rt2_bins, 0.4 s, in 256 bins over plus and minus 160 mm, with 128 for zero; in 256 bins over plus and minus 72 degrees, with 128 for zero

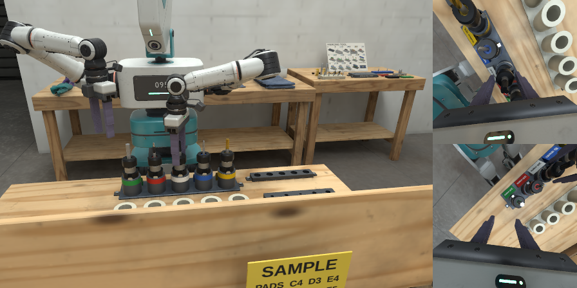R 332 -188 240, 0 0 -100, 75 66 0, 59. L 332 51 130, 0 0 -100, 94 -33 0, 59. Base. Camera 1347 31 611, -91 14 -39, 14 99 1

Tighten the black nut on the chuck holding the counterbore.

0 128 128 128 128 128 128 137 128 128 128 128 128 129 216 128 128 128
